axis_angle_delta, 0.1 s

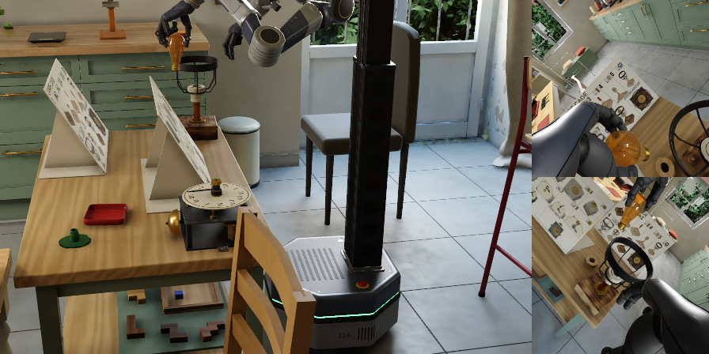R 341 -38 1061, 0 0 -100, 94 35 0, 64, tips 15 7 125, 24 86 125, 6 86 125, -10 40 66, -22 39 59. L 567 153 1141, 0 -1 -100, -98 20 0, 46, tips 15 -13 125, 24 -74 125, 7 -75 125, -10 -42 57, -22 -41 51. Base. Camera 577 2427 1576, -12 -92 -36, -99 13 1

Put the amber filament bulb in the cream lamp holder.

right position: 0.0 0.0 0.1; gripper: 6.4; thumb: 0.0 0.0 0.0; index: 0.0 0.0 0.0; middle: 0.0 -0.1 0.0; ring: 0.0 0.0 0.0; little: 0.0 0.0 0.0
left position: -1.2 -2.2 4.3; rotation: -0.01 0.04 1.00 7.8; gripper: 3.2; thumb: 0.1 -2.3 -0.4; index: -0.2 1.1 -0.2; middle: 0.0 1.2 -0.3; ring: -0.1 -0.1 -0.1; little: 0.0 0.0 -0.1
